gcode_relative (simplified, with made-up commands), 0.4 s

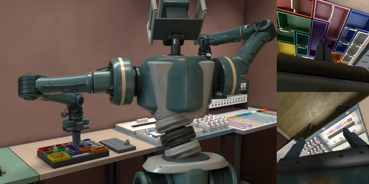R 385 -288 317, 0 0 -100, 0 100 0, 110. L 320 363 50, 0 -1 -100, 39 -92 1, 1. Base. Camera -1175 444 516, 96 -24 -15, -24 -97 0

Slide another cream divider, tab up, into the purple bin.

T2 G91 G1 X0.2 Y-0.1 Z1.5 A0.0 B0.0 C0.0 S16.3
